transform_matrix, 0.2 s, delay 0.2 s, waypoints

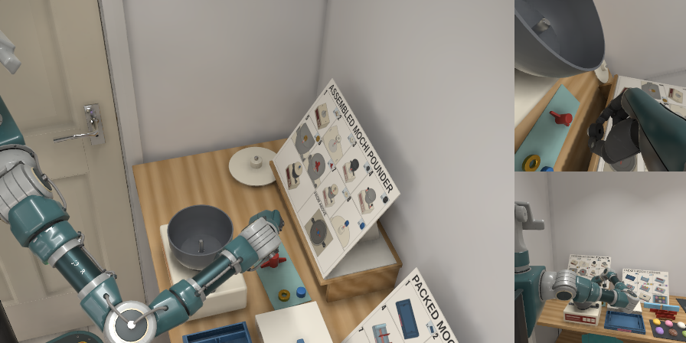R 561 -338 161, 44 -7 -90, 26 96 6, 11, tips 15 28 124, 15 64 125, 6 45 62, -10 42 56, -22 42 51. Base. Camera -42 -1171 1449, 39 58 -71, 85 -53 3
matrix: -0.858 0.265 0.439 0.561 0.262 0.963 -0.067 -0.338 -0.441 0.058 -0.896 0.161; gripper: 0.011; thumb: 0.015 0.028 0.124; index: 0.015 0.064 0.125; middle: 0.006 0.045 0.062; ring: -0.010 0.042 0.056; little: -0.022 0.042 0.051
base: 0.000 0.000 0.000

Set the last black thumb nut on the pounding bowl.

matrix: -0.875 0.214 0.434 0.531 0.217 0.975 -0.044 -0.284 -0.432 0.056 -0.900 0.243; gripper: 0.000; thumb: 0.016 0.048 0.118; index: 0.018 0.044 0.118; ring: -0.011 0.042 0.056; little: -0.021 0.041 0.051
base: 0.000 0.000 0.001
